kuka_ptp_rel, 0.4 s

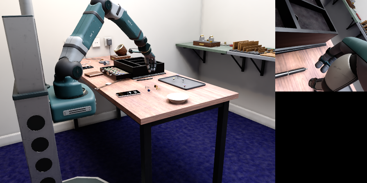R joints -29 34 94 12 -8, 620 318 70, 8 -5 -100, 82 57 4, 24, tips 15 27 124, 21 66 125, 4 67 125. Torso joints 469. Base. Camera -80 -1011 419, 39 87 -31, 91 -42 -3

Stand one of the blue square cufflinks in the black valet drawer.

PTP_REL {A1 5.33, A2 10.05, A3 -17.67, A4 7.51, A5 2.09}
GRIP(24.5)
